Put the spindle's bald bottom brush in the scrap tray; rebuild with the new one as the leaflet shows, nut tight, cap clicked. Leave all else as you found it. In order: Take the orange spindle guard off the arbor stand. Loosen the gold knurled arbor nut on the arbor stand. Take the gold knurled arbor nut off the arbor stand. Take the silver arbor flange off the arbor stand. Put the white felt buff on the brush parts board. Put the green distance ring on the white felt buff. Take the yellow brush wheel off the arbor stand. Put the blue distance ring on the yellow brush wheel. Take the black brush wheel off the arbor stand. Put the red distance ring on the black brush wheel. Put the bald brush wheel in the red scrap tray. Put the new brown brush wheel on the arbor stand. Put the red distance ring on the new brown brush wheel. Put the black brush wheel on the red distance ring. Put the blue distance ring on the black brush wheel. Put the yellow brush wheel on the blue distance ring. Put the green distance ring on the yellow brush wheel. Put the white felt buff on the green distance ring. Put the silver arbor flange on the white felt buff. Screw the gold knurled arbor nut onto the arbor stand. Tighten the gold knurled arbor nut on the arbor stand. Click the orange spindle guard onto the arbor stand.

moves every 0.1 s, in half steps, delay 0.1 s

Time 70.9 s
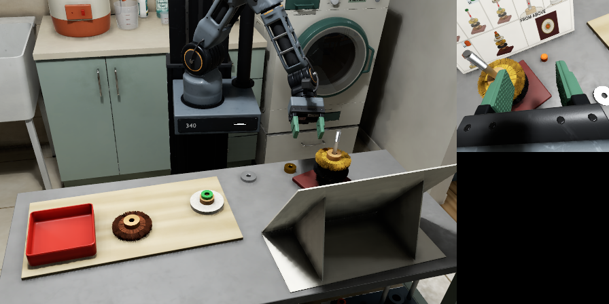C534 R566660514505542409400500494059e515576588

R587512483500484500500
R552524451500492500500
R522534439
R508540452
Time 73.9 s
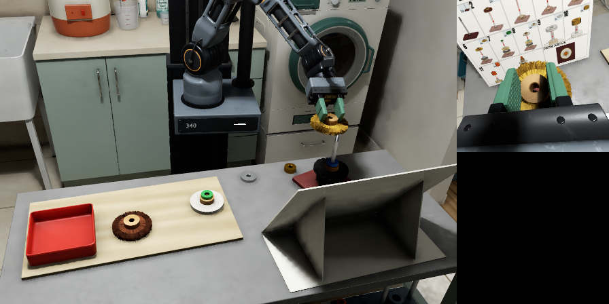C534 R571639501511542410401500488036e509574589

R419554483500512500500
R441580488500514500500
R461596492500514500500
R469602495501512502500
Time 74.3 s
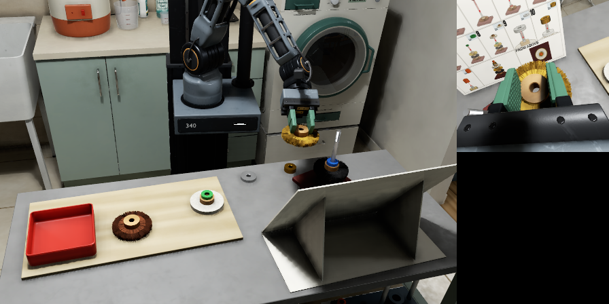C534 R554649497503542409400501497036e507573586

R471602496501512502500
R474602497500512500500
R476604496500510500500
R479602497500508500500
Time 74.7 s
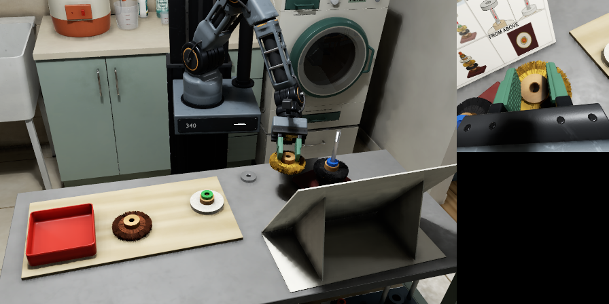C534 R548671495495542409400500506036e516582576

R486598498500506500500
R494578501
R498548501
R499520503
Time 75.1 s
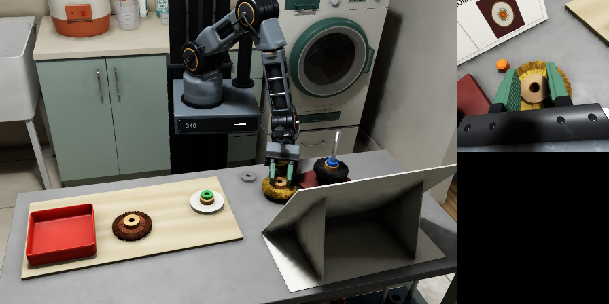C534 R545691495490542410401500510036e525594566

hold
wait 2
R500502500502500499520
hold
hold
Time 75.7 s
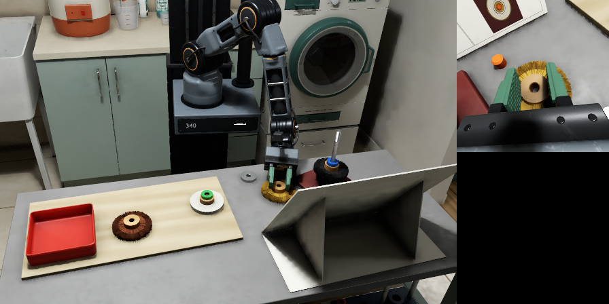C534 R545693495491542410401501510036e525596565

hold
R500500500
hold
R501484502
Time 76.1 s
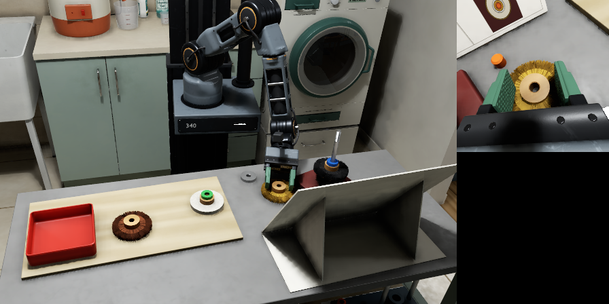C534 R545694495491542410401501510056e526596564

R504454505500498500500
R518428520500494500500
R535420541500486500500
R552420558500480500500
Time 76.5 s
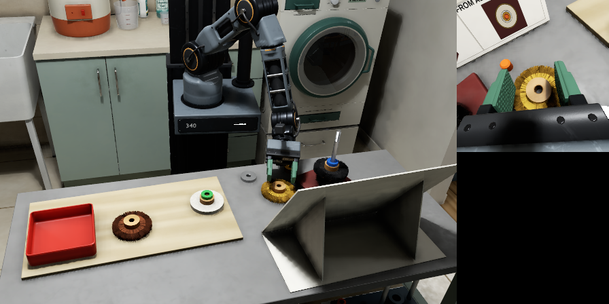C534 R546685497493542410400501508056e523590569

R559426563500478500500
R570438560500480500500
R587456552500482500500
R600476534500486500500
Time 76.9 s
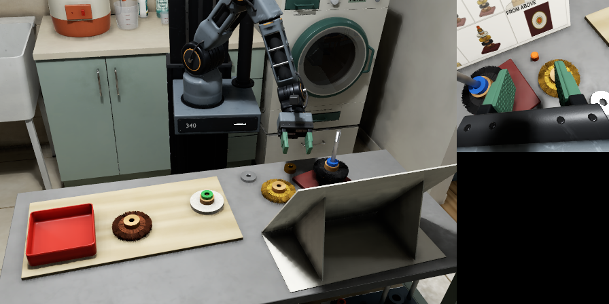C534 R558670510506542410400500493056e518579583

R605494517500490500500
R587510488500492500500
R555522452
R524532438
